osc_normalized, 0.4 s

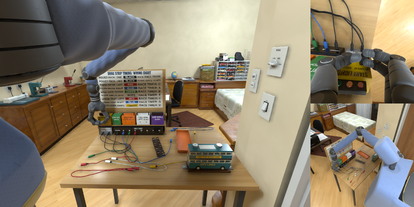R 818 -68 108, 7 -1 -100, 4 100 0, 2, tips 0 -14 159, 15 10 160, -15 13 161. Base. Camera -122 -425 556, 95 -4 -31, -5 -100 -2

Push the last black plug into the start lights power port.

[-0.012, 0.001, -0.001, 0.000, 0.000, 0.000, 0.70, 0.000, -0.121, 0.041, 0.000, 0.116, 0.029, 0.000, 0.114, 0.029, 0.000, 0.000, 0.000]
